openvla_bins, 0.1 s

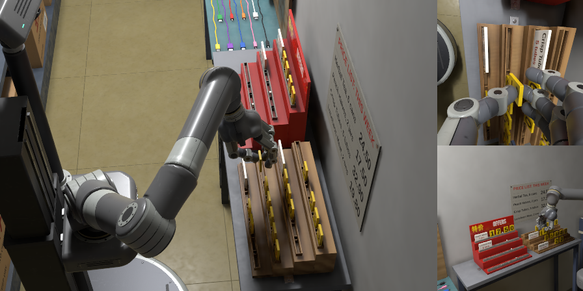R 96 30 1733, 34 63 70, 94 -28 -19, 1, tips 0 -1 172, 30 31 178, 0 23 180, -30 31 178. Camera 1448, -2 -68 -73

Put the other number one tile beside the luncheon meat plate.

130 113 138 128 128 128 0 128 128 128 128 128 128 128 128 128 128 128 128
